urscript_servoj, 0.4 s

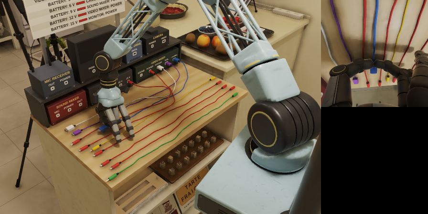R joints 28 49 32 104 -23 38 -154, 700 8 20, -6 18 -98, -98 20 9, 0, tips 0 -14 158, 30 112 167, 0 8 160, -30 110 169. Torso joints 493. Camera -55 687 832, 48 -66 -59, -81 -59 0
servoj([0.4845, 0.8600, 0.5628, 1.8191, -0.3933, 0.6584, -2.6842])
rq_move(255)
set_thumb([0.000, -0.014, 0.158])
set_index([0.030, 0.112, 0.167])
set_middle([0.000, 0.008, 0.160])
set_ring([-0.030, 0.110, 0.169])
set_torso([0.493])

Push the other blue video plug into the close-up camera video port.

servoj([0.5390, 0.8054, 0.6012, 1.8305, -0.3711, 0.7146, -2.7154])
set_thumb([0.000, -0.012, 0.157])
set_index([0.030, 0.109, 0.169])
set_middle([0.000, 0.005, 0.158])
set_ring([-0.030, 0.108, 0.169])
